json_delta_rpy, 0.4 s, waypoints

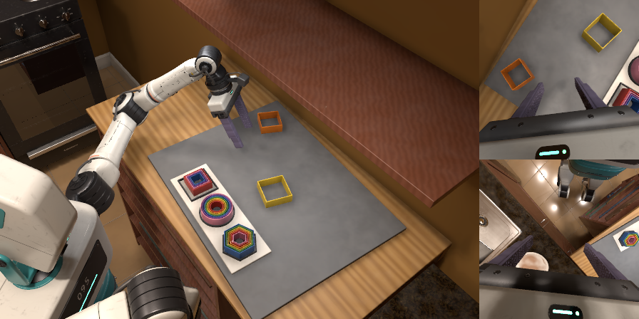R 418 -139 1173, 0 0 -100, 0 100 0, 128. L 366 579 975, 37 -5 -93, -11 -99 1, 78. Base. Camera 553 -322 1911, -14 64 -75, 98 21 0

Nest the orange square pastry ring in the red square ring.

{"right": {"position": {"x": 0.1, "y": 0.0, "z": 0.0}}, "left": {"position": {"x": 63.2, "y": 114.3, "z": -7.6}, "rotation": {"roll": 0.4, "pitch": 0.2, "yaw": 27.0}}, "base": {"forward": -0.1, "left": 0.0, "turn_left": 0.0}}
